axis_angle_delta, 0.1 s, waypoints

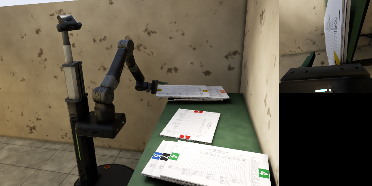R 424 457 933, 98 15 -10, -10 -2 -99, 71. Base. Camera 777 -1440 1562, -28 90 -33, 96 28 -6

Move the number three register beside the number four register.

position: 0.2 0.1 0.3; rotation: 0.51 -0.26 -0.82 0.2; gripper: 5.0
base: 0.0 0.0 0.0
